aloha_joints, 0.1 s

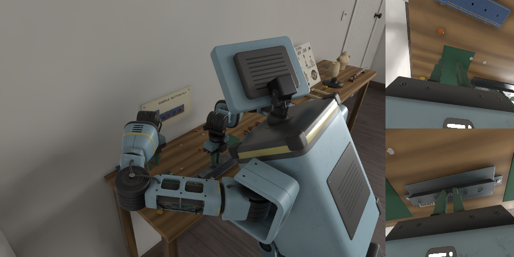R joints 118 18 -84 116 88 -97 103, 393 -19 844, 0 0 -100, -9 -100 0, 14. L joints 129 42 -86 98 -85 97 -129, 538 213 901, -1 0 -100, -10 -100 0, 30. Torso joints 310. Base. Camera -144 779 1623, 54 -65 -53, -77 -64 -1
[2.244, 0.730, -1.501, 1.710, -1.478, 1.694, -2.253, 0.27, 2.066, 0.311, -1.458, 2.025, 1.534, -1.686, 1.801, 0.13, 0.310, 0.000, 0.000, 0.000]

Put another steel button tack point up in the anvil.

[2.246, 0.720, -1.500, 1.708, -1.477, 1.695, -2.245, 0.27, 2.093, 0.334, -1.424, 2.027, 1.575, -1.711, 1.784, 0.28, 0.310, 0.000, 0.000, 0.000]
